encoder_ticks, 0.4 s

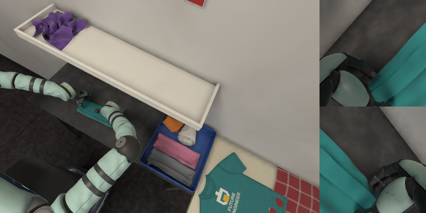R joints 103 43 -113 88 94 -54 87, 559 -116 829, -29 -1 -96, 96 3 -29, 43, tips 12 12 104, 18 67 105, 3 67 106. L joints 84 46 -84 94 83 -79 100, 547 105 830, -24 -1 -97, -97 -6 24, 43, tips 13 -12 104, 18 -67 105, 3 -67 105. Torso joints 216. Base. Camera 272 -413 1776, 45 11 -89, 45 -89 12
3225,2536,765,3055,3119,1438,3041,43,12,12,104,18,67,105,3,67,106,3009,2566,1087,3115,2992,1144,3190,43,13,-12,104,18,-67,105,3,-67,105,216,0,0,2048

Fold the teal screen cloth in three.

3229,2546,764,3083,3125,1432,3052,43,13,12,104,18,67,105,3,67,106,3008,2566,1087,3115,2992,1144,3191,43,13,-12,104,18,-67,105,3,-67,105,216,0,0,2048
